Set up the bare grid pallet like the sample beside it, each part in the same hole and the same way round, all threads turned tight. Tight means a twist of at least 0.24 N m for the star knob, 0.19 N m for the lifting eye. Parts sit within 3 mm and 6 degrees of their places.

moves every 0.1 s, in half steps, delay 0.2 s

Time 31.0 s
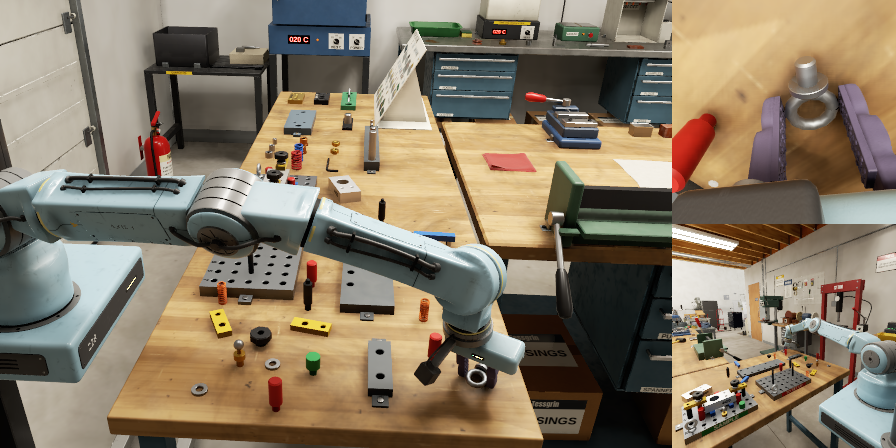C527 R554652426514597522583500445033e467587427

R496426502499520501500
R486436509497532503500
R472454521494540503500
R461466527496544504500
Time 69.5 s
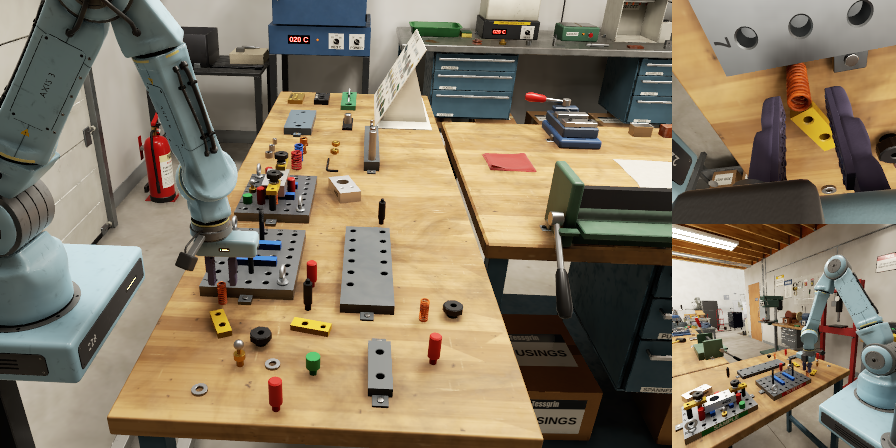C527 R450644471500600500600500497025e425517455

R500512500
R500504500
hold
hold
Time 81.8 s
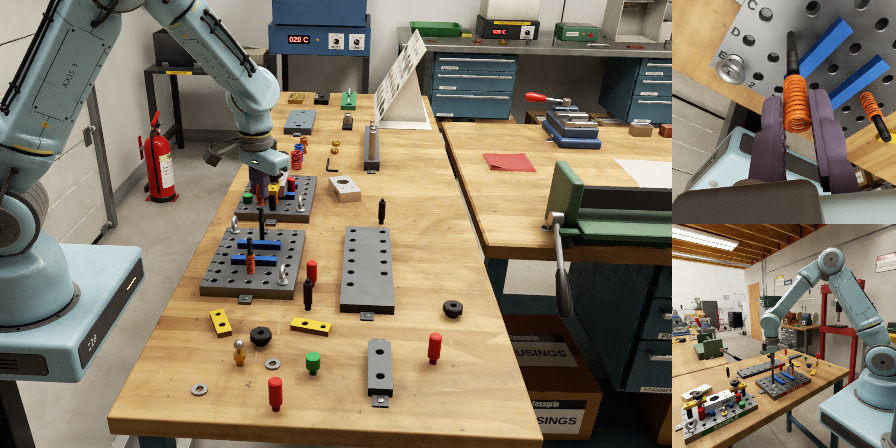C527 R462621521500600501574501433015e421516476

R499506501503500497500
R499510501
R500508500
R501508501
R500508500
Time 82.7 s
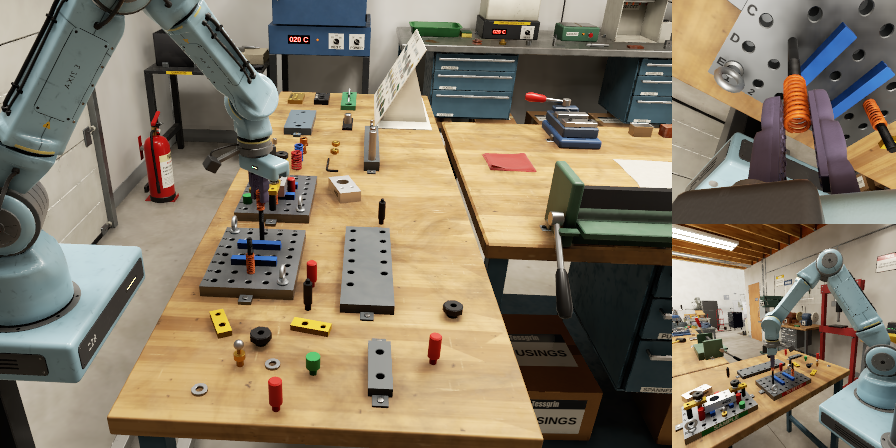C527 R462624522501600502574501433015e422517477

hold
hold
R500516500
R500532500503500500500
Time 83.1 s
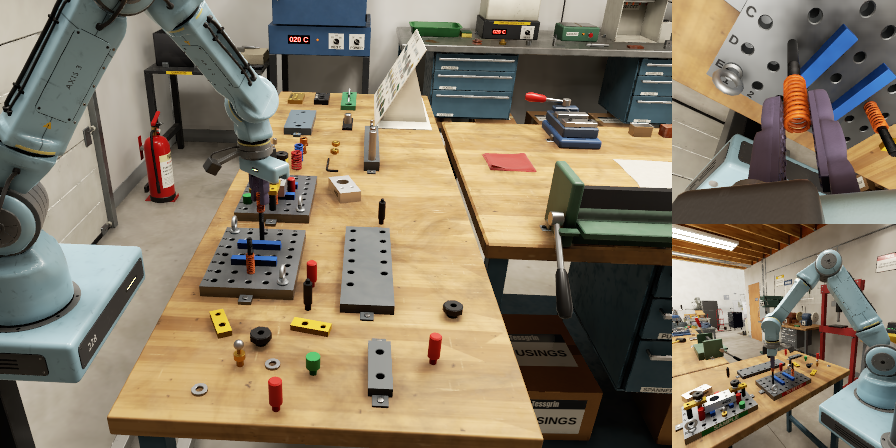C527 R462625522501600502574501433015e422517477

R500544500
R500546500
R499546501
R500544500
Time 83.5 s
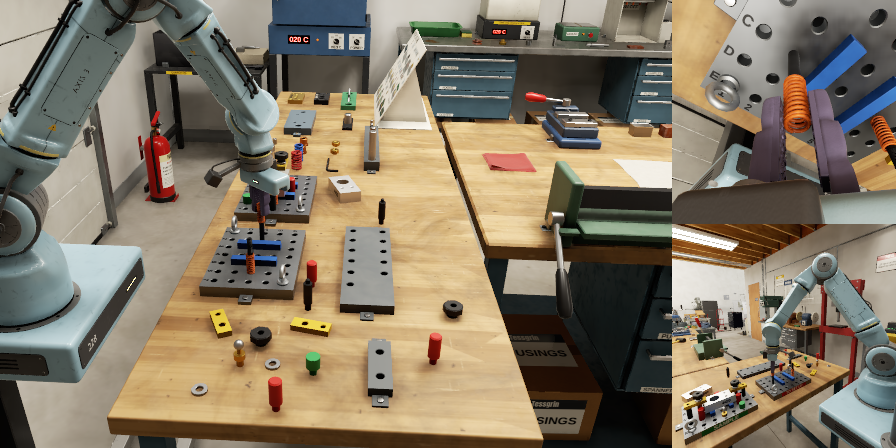C527 R462632522501600504574502433015e426519479

R500536500
R500528500
R499516501
hold
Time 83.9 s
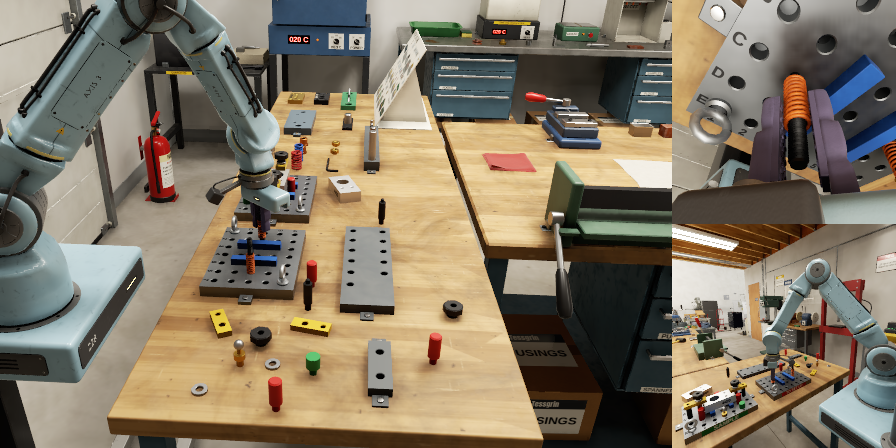C527 R462641522501600504574502433015e431524482

hold
R500502500500500500512
hold
hold
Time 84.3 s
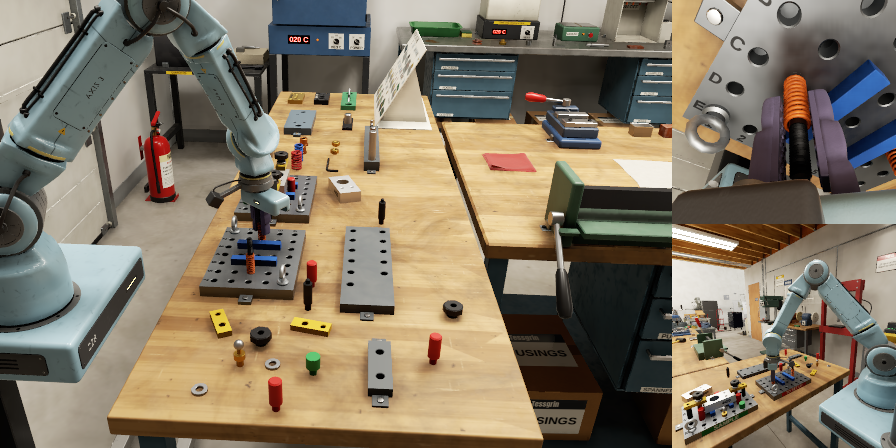C527 R462642522501600503574501433018e431525484

hold
R500498500
R499496501
R499484501
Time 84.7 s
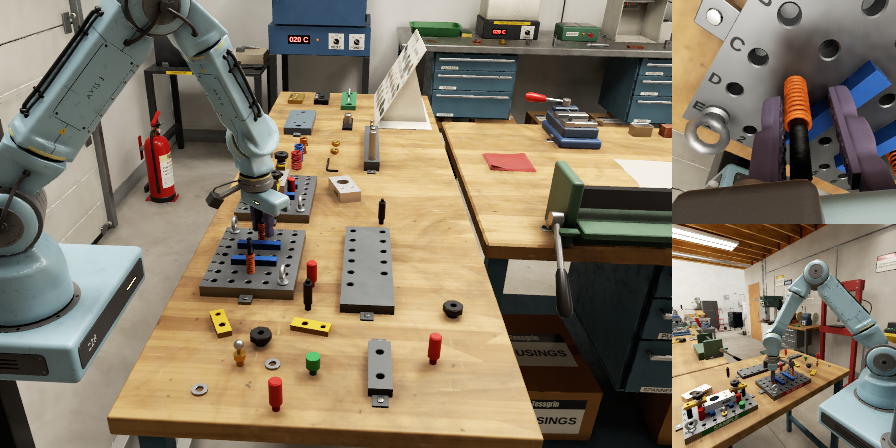C527 R462642522501600503574501433028e432525484

R499468501
R500446500
R501424499
R512426484
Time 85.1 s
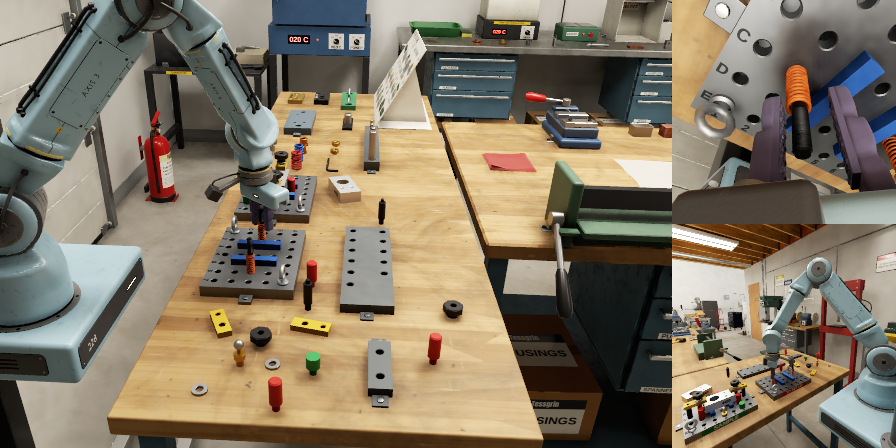C527 R462637522501600503574501433028e430523482

R534448458499500501500
R553478435
R560500427499500501500
R560514424
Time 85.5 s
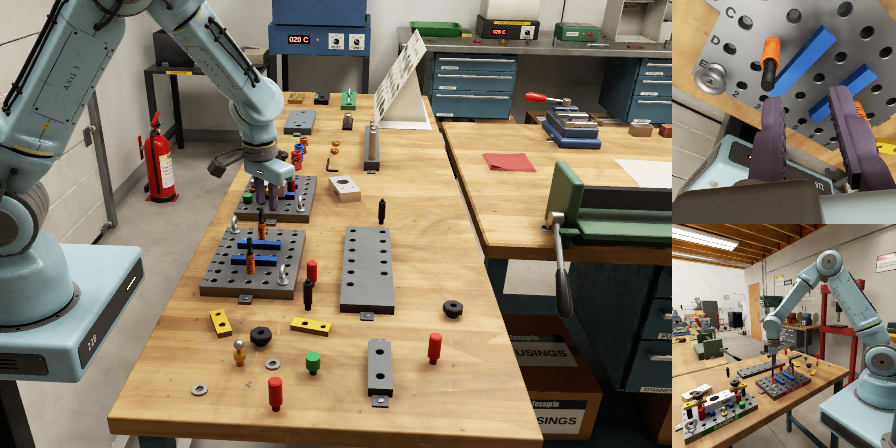C527 R467624516501600503574501433028e423517475

R563522424
R560528424499500501500
R556536429e544530462
R548540440497500500500e543532469
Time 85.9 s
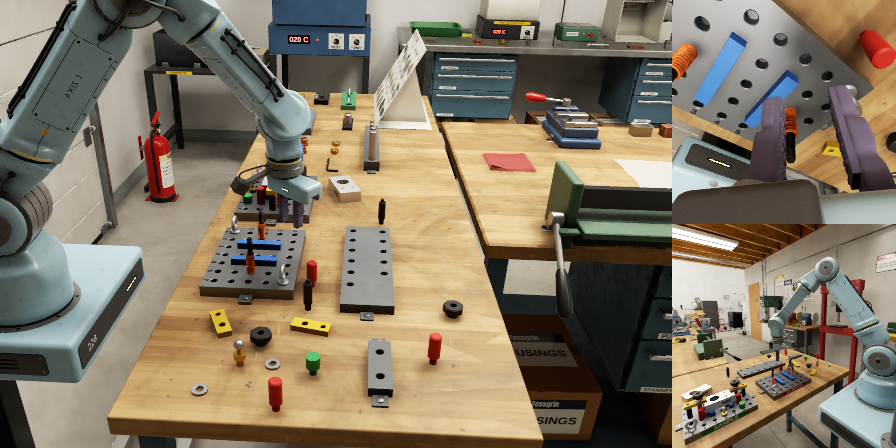C527 R480627500500600502574501433028e429519467

R535542456
R519532477
R507514490
R501502499
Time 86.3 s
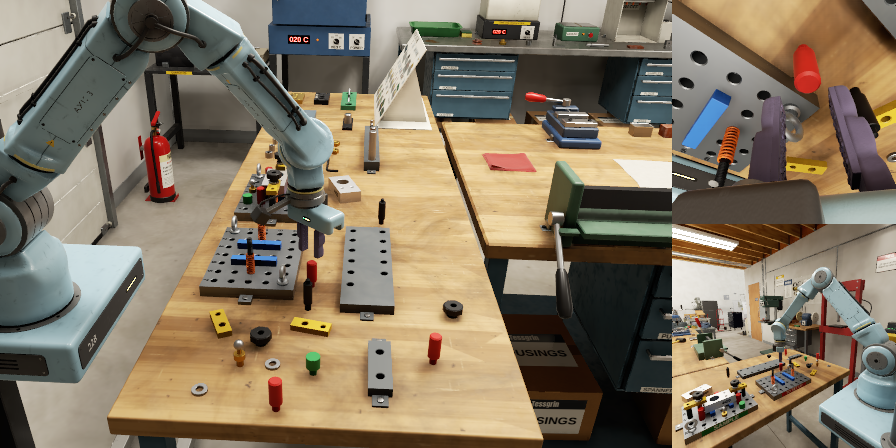C527 R489636488499600501574501433028e438526460

hold
hold
hold
R499508501
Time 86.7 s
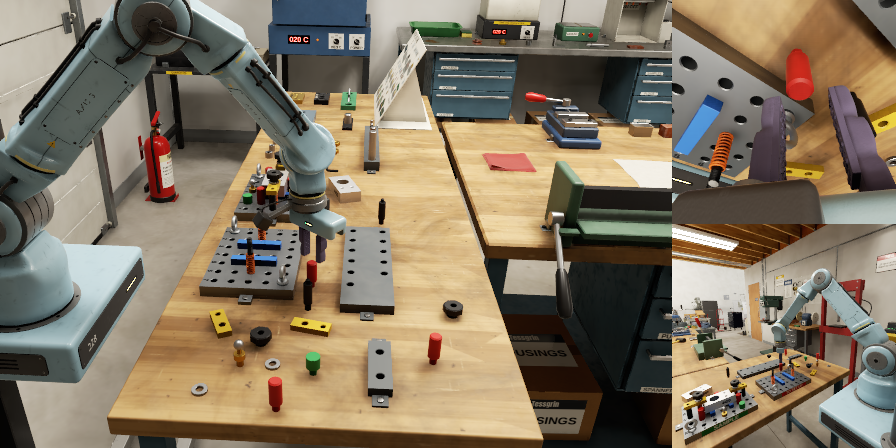C527 R489637488500600501574501433028e439527460

R499518501501498499500
R500528500
R501532499
R500530500
R500522500
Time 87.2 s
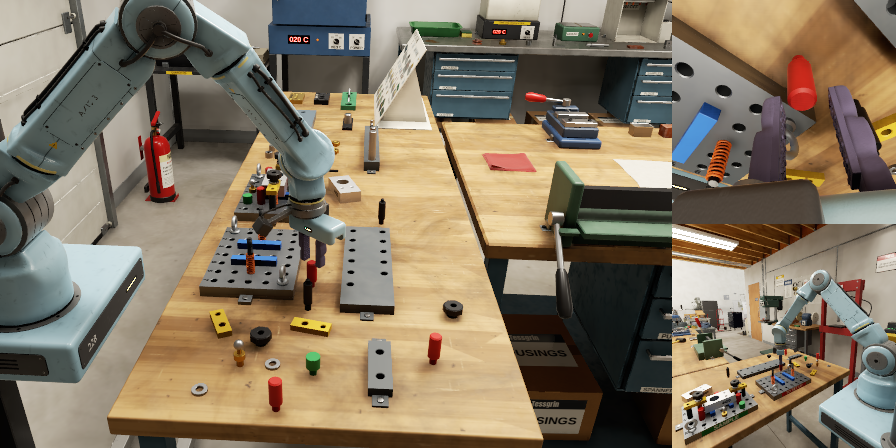C527 R489640488500600502575501433028e441529460

R499512499
hold
hold
hold
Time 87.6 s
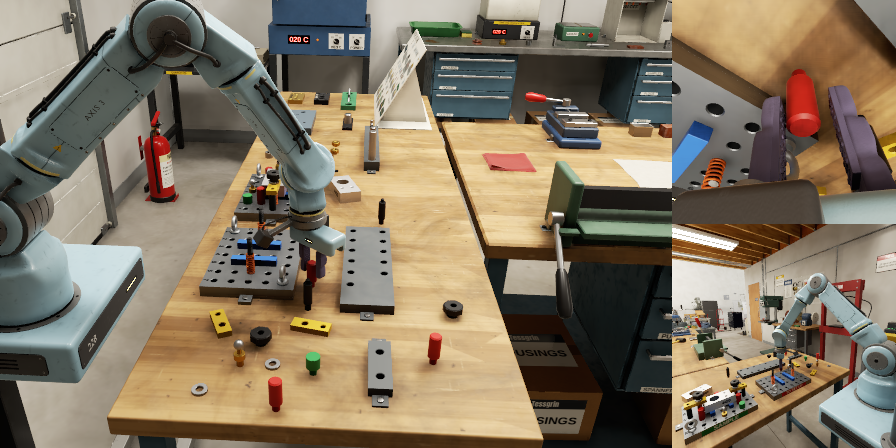C527 R489645488500600502575501433028e444531461

R500500500500500500487
hold
hold
hold
hold
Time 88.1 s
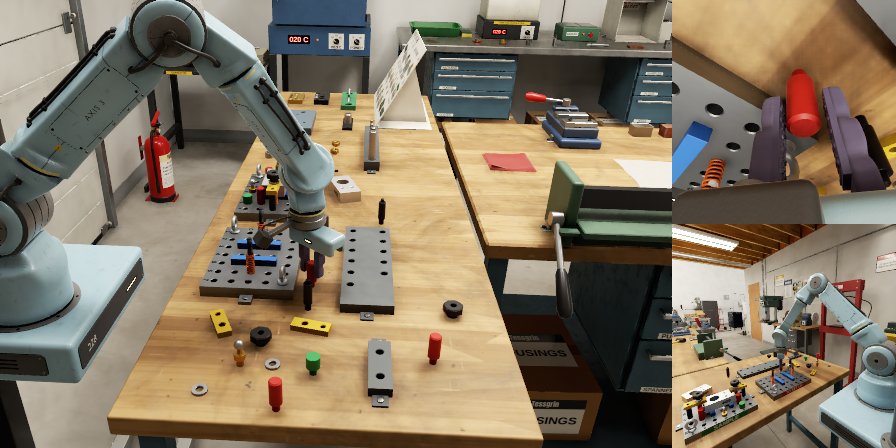C527 R489645488500600502575501433019e444531461

R500500500500500500494
R499488501
R496470504500498500500
R484452515500494500500
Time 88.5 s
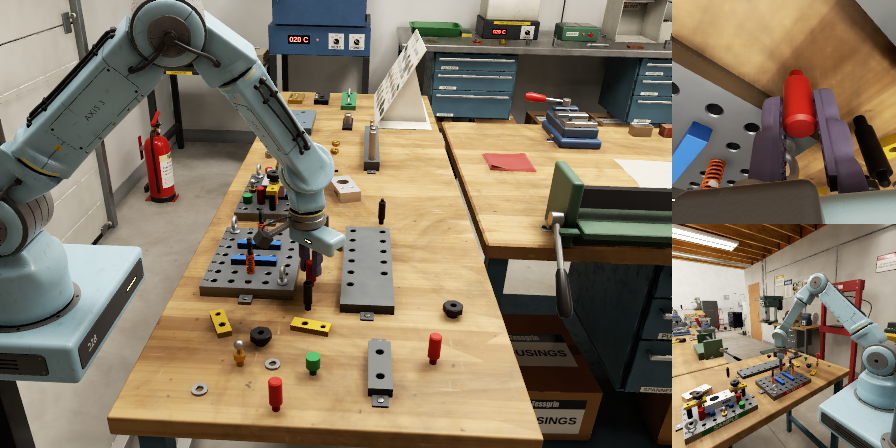C527 R489645488500600501575501433018e443531461

R466444531499490501500
R448448547497488500500
R435462557500488500500
R437486556500490500500
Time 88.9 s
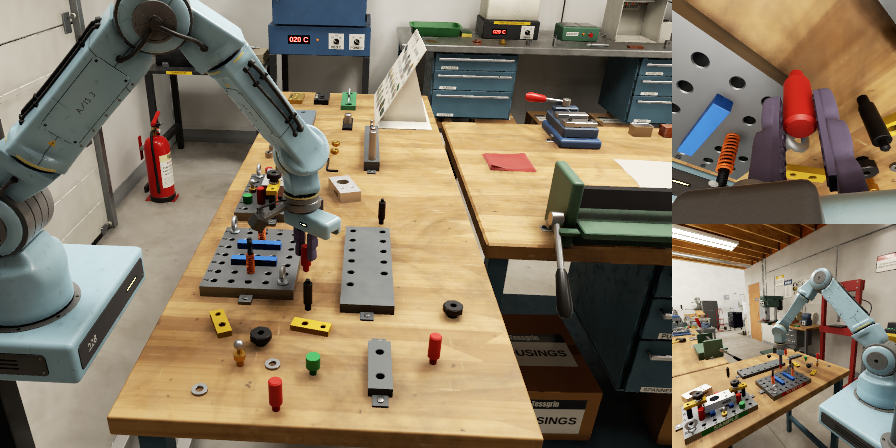C527 R486636491500600501577501436018e438526461

R445510550499490501500
R459526538499490501500
R477532519500492500500
R492524506
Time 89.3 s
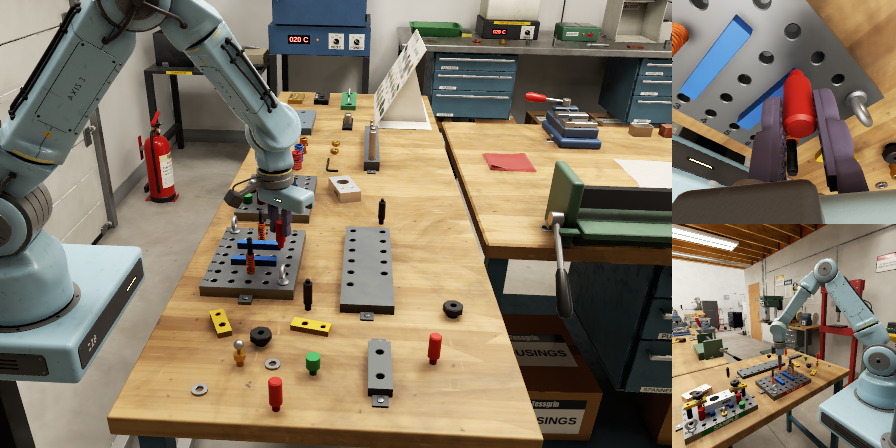C527 R472633503500600500582500443018e431521468

R497512503
hold
hold
hold
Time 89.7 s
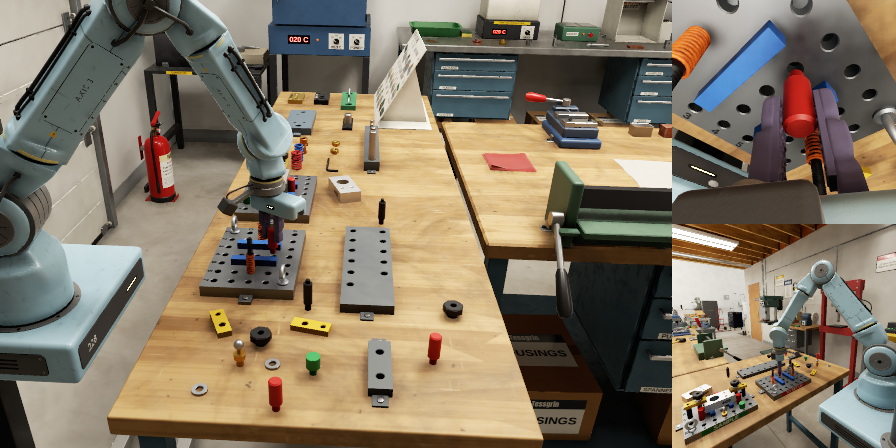C527 R469638506500600500584500446018e432522471

R501502499
R500506500
R500510500
R500512500
R500512500501500501500
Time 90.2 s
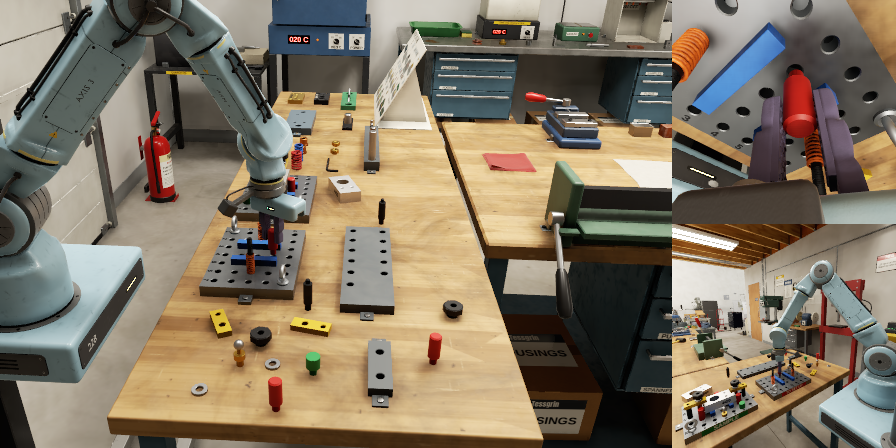C527 R469639506500600500584500446018e433523471

R500512500
R500510500
R500510500
R500510500
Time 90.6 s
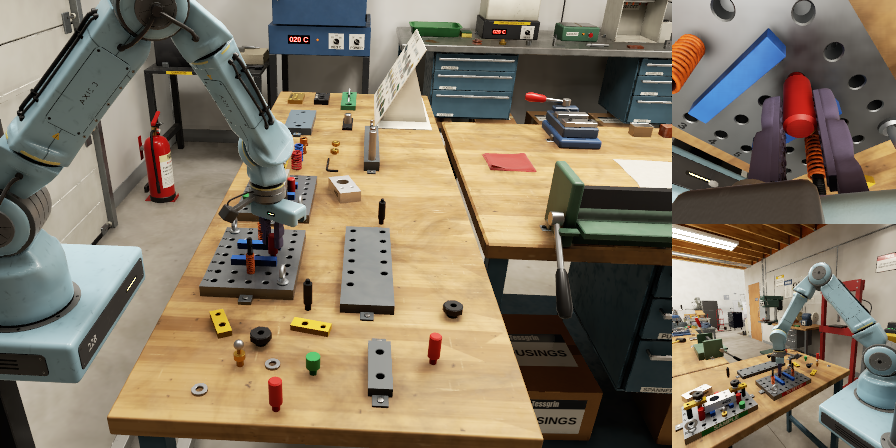C527 R469641505499600501584501446018e435524471

R500512500
R500510500
R500500500
hold
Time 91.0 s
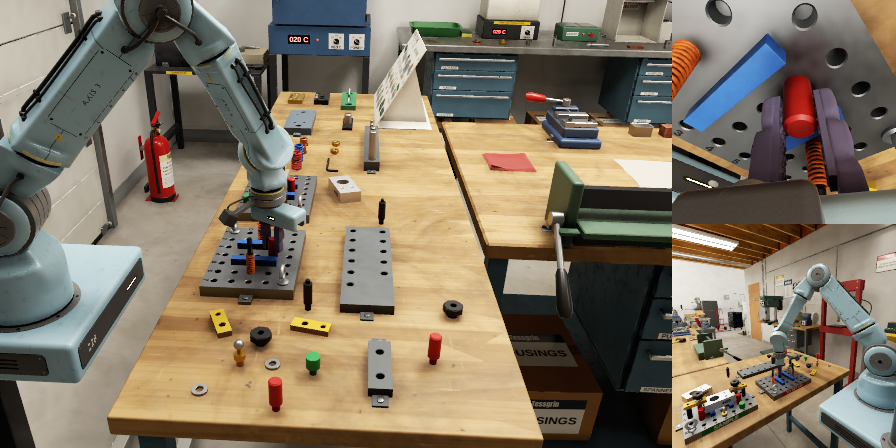C527 R469643505500600501584501446018e436525472

hold
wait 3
R500500500500500500510
hold
hold
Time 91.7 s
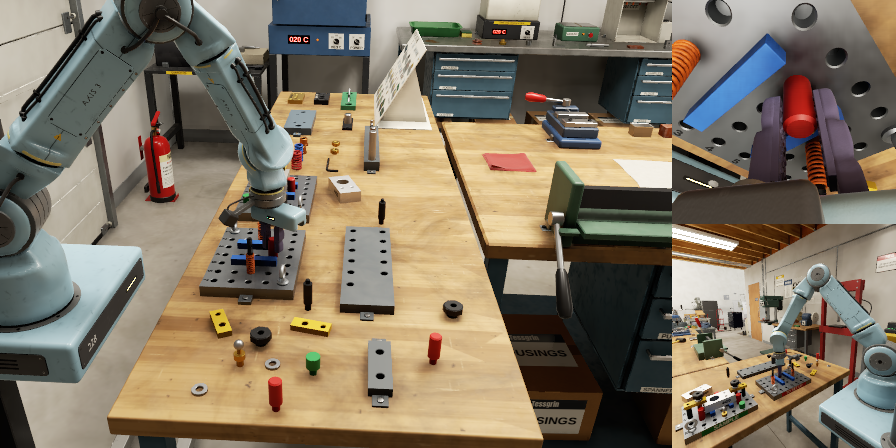C527 R469643505500600501584501446018e436525472

hold
hold
R500498500
R499496501
R499478501
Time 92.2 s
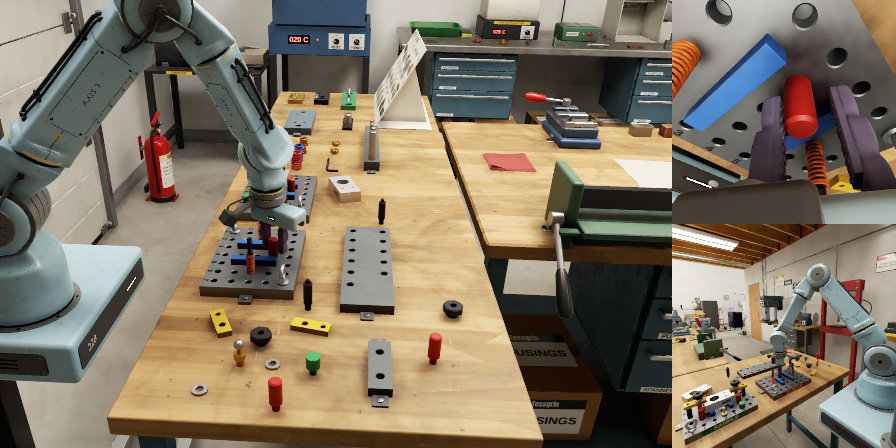C527 R469643505500600501584501446028e436525472

R500458500
R502438486500502500500
R505428469500504500500
R506440440500506500500
